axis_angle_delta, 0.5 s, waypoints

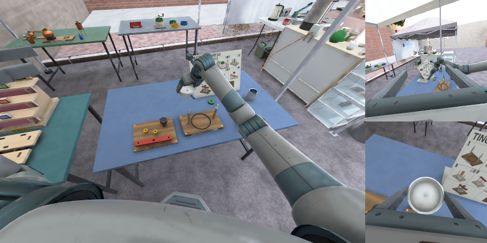R 755 86 185, 45 31 -84, 57 -82 0, 116. L 371 438 515, 75 -65 -7, -65 -76 5, 128. Base. Camera 129 15 662, 60 9 -79, 16 -99 0

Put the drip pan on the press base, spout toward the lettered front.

right position: -6.6 -8.9 -5.1; rotation: -0.01 0.03 -1.00 11.8; gripper: 11.0
left position: 0.0 0.0 0.0; rotation: 0.63 -0.56 0.53 0.1
base: 0.0 0.0 0.0
